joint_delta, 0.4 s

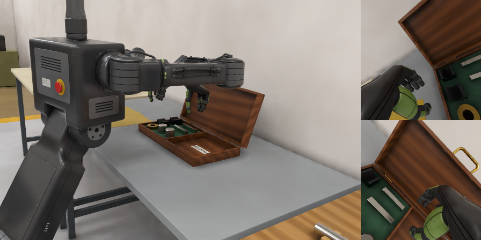R joints 90 30 -94 106 52 -79 82, 525 -75 142, -1 0 -100, 100 -4 -1, 53, tips 15 13 124, 24 80 125, 6 80 125, -10 40 66, -22 39 60. L joints 78 46 -77 109 52 -77 60, 532 169 146, -1 0 -100, -100 5 1, 40, tips 15 -19 124, 21 -74 125, 4 -74 125, -12 -75 122, -27 -77 109. Torso joints 453. Base. Camera -557 -954 522, 72 63 -29, 67 -74 4

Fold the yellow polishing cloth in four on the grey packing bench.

R501499500502500498502499t500500500i500500500m500500500r500500499l500500500 L500503501502500501500500t500500500i500500500m500500500r500500500l500500500 B487537489
